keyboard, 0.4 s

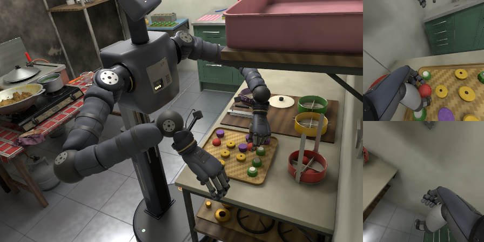R 8 587 541, 0 100 0, 80 0 -60, 47, tips 15 16 124, 21 78 125, 4 79 125, -12 79 122, -28 81 109. L 196 752 894, -28 96 -4, -3 3 100, 21, tips 15 -22 124, 15 -71 125, 7 -43 69, -10 -41 61, -21 -40 55. Base. Camera 833, -8 55 83, 99 14 0

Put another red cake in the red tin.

L> d88 r3 s38 x15
